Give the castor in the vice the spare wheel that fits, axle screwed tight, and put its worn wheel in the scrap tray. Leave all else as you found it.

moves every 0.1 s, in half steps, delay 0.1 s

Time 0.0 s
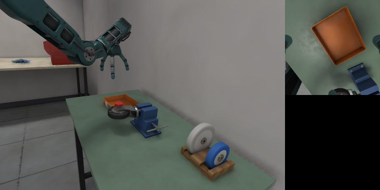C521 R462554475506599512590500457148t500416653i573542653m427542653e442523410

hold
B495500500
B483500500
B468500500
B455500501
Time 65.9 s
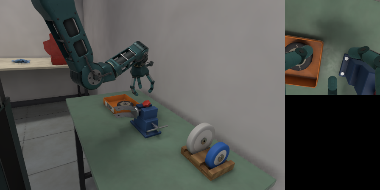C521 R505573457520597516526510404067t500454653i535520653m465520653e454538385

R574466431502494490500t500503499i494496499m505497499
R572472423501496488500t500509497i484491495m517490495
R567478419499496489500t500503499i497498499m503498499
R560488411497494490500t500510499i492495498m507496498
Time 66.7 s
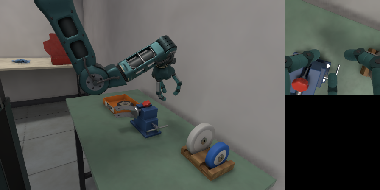C521 R533565422534592520536507407052t500465652i529517653m470517653e462538374

R541508400498494492500
R541510400498494492500
R541512400498494492500
R541512400498494492500
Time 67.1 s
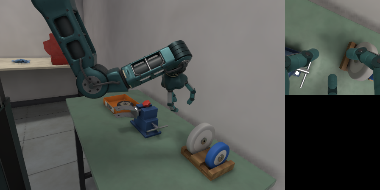C521 R542567400538590521541504409056t500464652i531518653m469518652e465538367

R541512400497496493500
R538514400497496495500
R538514400499494494500
R539516401500494496500
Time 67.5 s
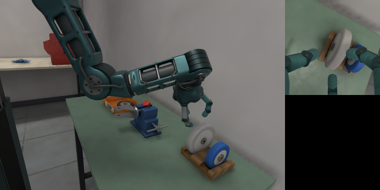C521 R551570378542588522545501411056t500464652i531518653m468518652e470535360

R538516404498496496500
R535516416498496496500
R530516432
R517508461499498498500
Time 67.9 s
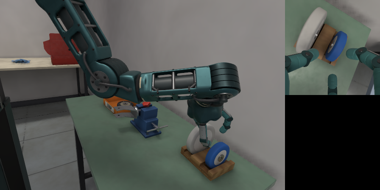C521 R559573359543587524548500412056t500464652i531518653m468518652e479530351

hold
hold
hold
hold
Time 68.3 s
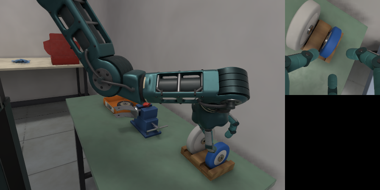C521 R560574356544587524549500413056t500464652i531518653m468518652e481528348

hold
R517536507500502500500t500502500i497498499m502499500
R532566516500504500500t500505499i493496498m507496498
R533566518t500501500i498499500m501499500
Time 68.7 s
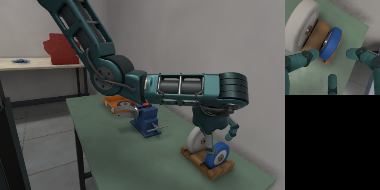C521 R562579357544587524548500412054t500465652i530517652m469518652e482527348

R527550514t500505499i494496499m506496499
R517532507t500501501i500500501m500500501
R508518503t500504499i495497499m505497499
R503508501t500499501i502501501m499501501
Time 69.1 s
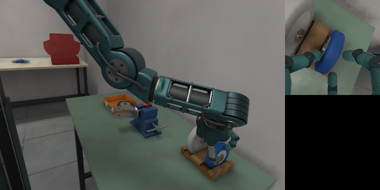C521 R567588359544587523547500412044t500469652i526515652m474515652e488522348

hold
hold
Rt500502500i498499500m502499500
Rt500508500i496498500m504498500
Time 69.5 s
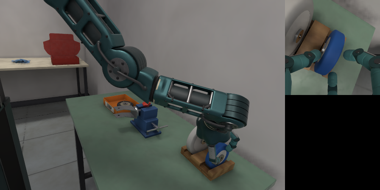C521 R568589359544587523547499412046t500468653i527516652m473516652e489521348

R500500500
Rt500500499i496498500m504498500
Rt500497500i496497500m500500501
Rt500511496i489493495m511494495
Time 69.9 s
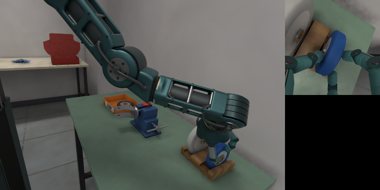C521 R568589359544587523547500412038t500472653i523513653m477514653e489521348

R502500499t500522492i479488488m522487488
Rt500529486i472484480m530483480
Ri474485482m526485483
Ri476486484m522487486
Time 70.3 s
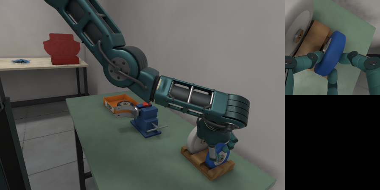C521 R568589359544587523547500412027t500473652i517510650m484509649e490521348

Ri478486485m521488487
Ri478486485
hold
Ri478486486
R498492501i478486486m520487487
R498482501i479485486m520487488
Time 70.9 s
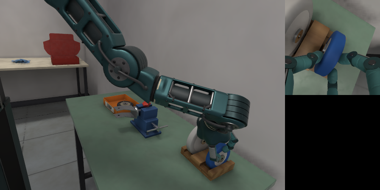C521 R568589359544587523547500412026t500473652i516509650m484509649e490521348

R500464500t500529486i479485486m520487488
R500452500i479485486m520487488
R500452500i479485485m520487487
R498462501i479484485m520487487
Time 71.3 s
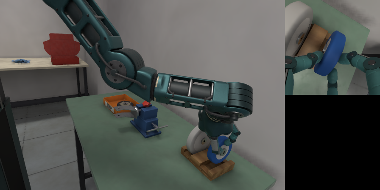C521 R568581359544587523547499412026t500473652i516509650m484509650e488523349

R500474500t500529485i479484485m519486487
R500484500i480484485m519486487
R500490500i480484485m519486487
Ri480483485m519486487
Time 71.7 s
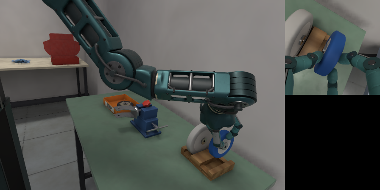C521 R568576359544587523547499412026t500473652i516509650m484509650e487523349

Ri480483486m519486488
Ri480483486m519486488
Ri481483486m519486488 B499500500
Ri481483486m518486488 B493500500
Ri481482486m518486488 B481500500
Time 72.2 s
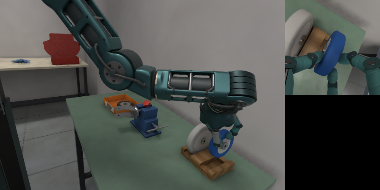C521 R568576359544587523547500412026t500473652i516509650m484509650e487523349

Ri481482485m518486488 B467500501
Ri481482485m518486488 B455500502
R488492494t500530485i481482486m517486489 B446500502
Ri481482486m517486489 B440500502
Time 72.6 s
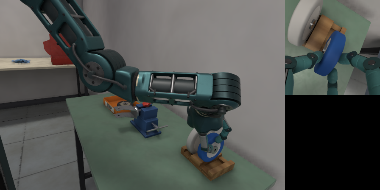C521 R554577353544587523547500412026t500473652i516509650m484509650e475523344

Rt500530484i481482486m517486489 B437500502
Ri482482486m517486489 B438500501
Ri482482486m516486489 B443500501
Ri482481486m516486489 B451500500
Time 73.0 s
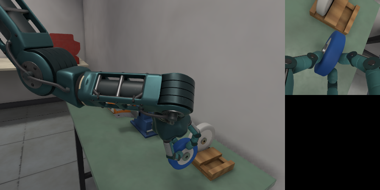C521 R529576343544587523547500412026t500473652i516509650m484509650e451523334

Ri482481486m516486490 B461500500
Ri482481486m516486490 B473500500
Ri482481486m515486490 B487500500
Ri482481486m515486490
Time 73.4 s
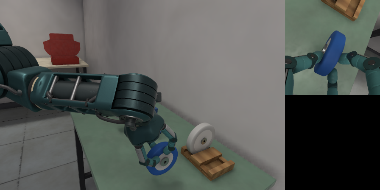C521 R514576337545586523547499412026t500473652i516509650m484509650e435523327

Ri482481486m515486490
Ri483481486m515486490
Ri483481486m515486490
Ri483481486m514486490
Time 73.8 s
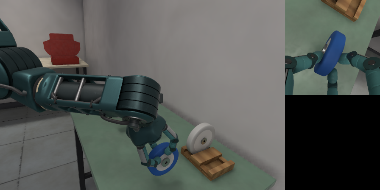C521 R516577338544587523548500412026t500473652i516509650m484509650e434523327

Rt500531483i483480486m514486491
Ri483480486m514486491
Rt500528487i476486484m523486484
hold
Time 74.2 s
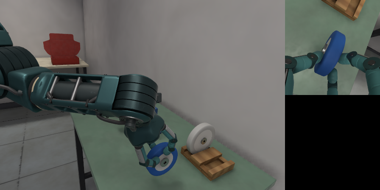C521 R515576337544587523547500412026t500473652i516509650m484509650e434523327

hold
R484500512495496494500
R461504530486492485500
R440510551476488478500i478487484m522487485
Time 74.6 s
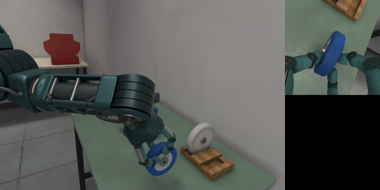C521 R513577339546586522549496413026t500473653i516509650m484509650e433525328

R428510563471486472500
R421512571466484465500t500528486i479487485m521488486
R417512573464480462500
R415512572463478460500
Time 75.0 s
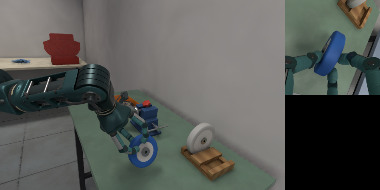C521 R498579352563577508554465423025t500472653i516509650m485509649e410538338

R417512571460478459500
R417514571460476457500
R418514570461476456500
R418514570461476456500
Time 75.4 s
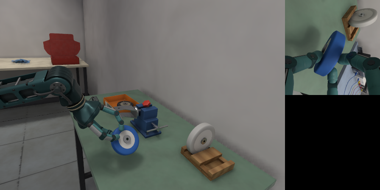C521 R480582367583556501548429448025t500472653i516509650m485509649e380543342

R419512572464474457500
R423512575467470458500
R427512575469470459500
R434510574472468460500i479487485m520487486
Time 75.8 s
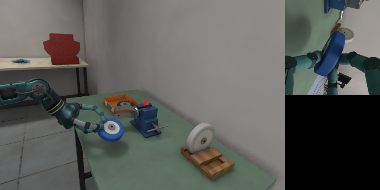C521 R463584383596528507529407478025t500472653i516509650m485509649e368541329

R443506572476468460500i479487485m520487486
R458504565482472467500i479486485m520487486
R471502556487476473500i479486485m520487486
R484500536491484482500i480486485m520487486
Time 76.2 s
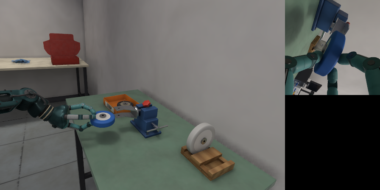C521 R452585398597505525506400497025t500472653i515509650m485509649e375541325

Ri480486485m520487486
R501498502499498498500i480486486m520487487
Rt500529486i480486486m520487487
Ri480486486m520487487
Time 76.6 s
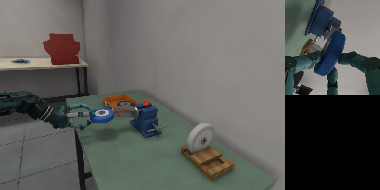C521 R451585402595500530500400500025t500472653i515509650m485509649e376542327

R504498503499500503500i480486486m519487487
R511496508499500507500i480486486m519487487
R521496516i480486486m519487487
R532498520499500503500t500528486i480486486m519487487
